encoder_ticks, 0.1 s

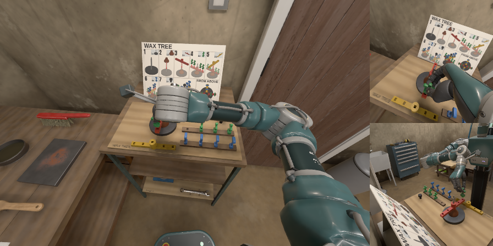R joints 75 27 -71 125 42 -95 103, 486 70 1009, 11 37 -92, 98 -17 5, 3, tips 15 39 123, 23 57 125, 6 56 124, -11 42 56, -22 42 51. Torso joints 657. Camera 132 -8 1376, 66 -5 -75, -8 -100 0
2902,2355,1244,3467,2521,968,3219,3,15,39,123,23,57,125,6,56,124,-11,42,56,-22,42,51,657

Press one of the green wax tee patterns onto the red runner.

2899,2345,1234,3465,2511,958,3227,0,17,56,116,22,50,122,6,48,120,-10,42,56,-21,42,51,657
